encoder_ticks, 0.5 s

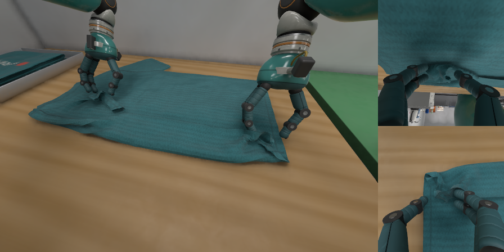R joints 81 11 -73 39 93 -104 -58, 444 -38 33, -49 -12 -86, -21 98 -1, 50, tips 0 -34 146, 12 33 147, -12 33 147. L joints 64 58 -68 50 -81 106 -74, 406 437 38, -56 -11 -82, 21 -98 -1, 50, tips 0 35 145, 12 -33 147, -12 -33 147. Torso joints 488. Base. Head 25 45. Camera 182 34 248, 64 30 -71, 42 -91 0
2969,2173,1223,2493,3109,864,1384,50,0,-34,146,12,33,147,-12,33,147,2774,2709,1271,2617,1121,3256,1204,50,0,35,145,12,-33,147,-12,-33,147,488,0,0,2048,2332,2559

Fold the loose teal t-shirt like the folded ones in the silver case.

2966,2182,1224,2502,3107,863,1384,51,0,-35,146,12,34,147,-12,33,147,2774,2710,1271,2618,1121,3256,1204,50,0,34,145,12,-33,147,-12,-33,146,488,0,0,2048,2332,2559
